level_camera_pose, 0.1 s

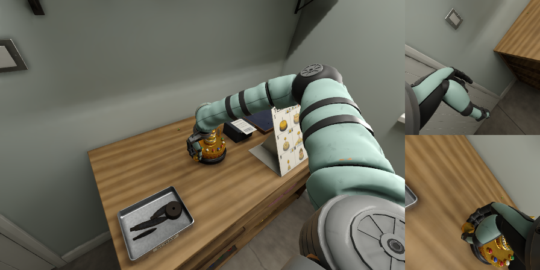R 4 498 475, 22 94 -27, -59 34 73, 20, tips 13 22 104, 20 55 105, 5 54 105. L -494 256 50, 0 100 0, 43 0 -90, 46, tips 13 1 104, 13 -80 105, 5 -37 62. Base. Head -35 35. Camera 595, 3 63 77, 100 -5 0
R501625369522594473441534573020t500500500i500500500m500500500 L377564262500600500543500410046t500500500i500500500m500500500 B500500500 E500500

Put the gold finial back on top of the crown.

R503620373530594483418534546005t502522492i498487496m500489496 L377564262500600500543500410047
